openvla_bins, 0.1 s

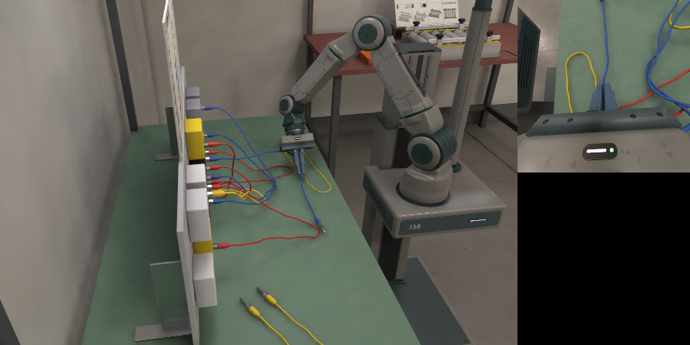R 140 -5 1522, 13 99 -10, -98 12 -13, 3. Base. Camera 821, -2 -85 -52

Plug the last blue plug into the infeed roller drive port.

127 127 133 128 127 128 0 128 128 128
